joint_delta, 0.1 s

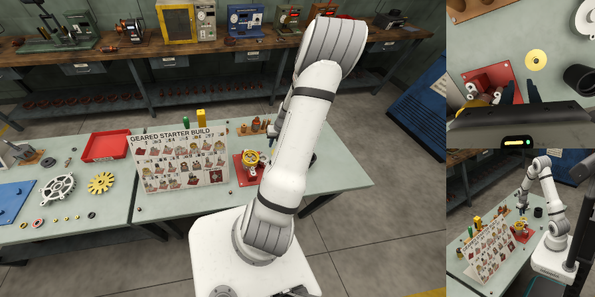R joints 35 33 119 1 28 -18, 437 -259 114, 0 1 -100, -30 -95 -1, 26. Torso joints 559. Base. Head -15 53. Camera -5 131 782, 58 -15 -80, -26 -97 0

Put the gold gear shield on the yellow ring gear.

R533564442490492460500 B500500500 E500500
